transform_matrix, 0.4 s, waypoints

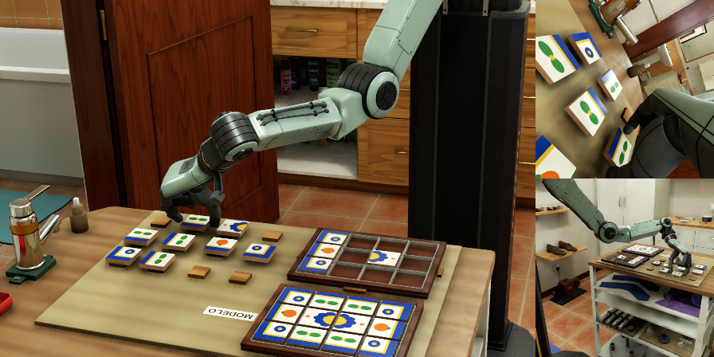R 543 -403 35, -43 -5 -90, 6 -100 2, 37, tips 19 17 149, 19 94 150, 8 52 89, -13 49 80. Camera 1950 375 790, -84 -37 -39, -38 92 -5
matrix: 0.900 0.062 -0.432 0.543 0.046 -0.998 -0.048 -0.403 -0.434 0.023 -0.901 0.035; gripper: 0.037; thumb: 0.019 0.017 0.149; index: 0.019 0.094 0.150; middle: 0.008 0.052 0.089; ring: -0.013 0.049 0.080

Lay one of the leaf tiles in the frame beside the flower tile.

matrix: 0.901 0.063 -0.430 0.541 0.047 -0.998 -0.048 -0.403 -0.432 0.023 -0.902 0.031; gripper: 0.027; thumb: 0.019 0.022 0.149; index: 0.019 0.087 0.150; ring: -0.013 0.049 0.079
